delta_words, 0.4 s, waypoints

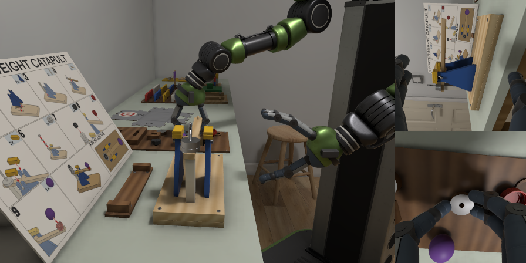R -20 287 866, 0 100 0, 99 0 10, 23, tips 0 -20 145, 12 19 146, -12 20 146. L 152 231 596, -100 4 7, 4 100 0, 126, tips 0 75 145, 12 -74 147, -12 -74 147. Base. Camera 1069, 0 31 95, 100 0 0

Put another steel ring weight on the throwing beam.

R up 61 near 9 cw 1 close 15t500509497i500493498m500492498 L right 0 tipaway 0 B500500500
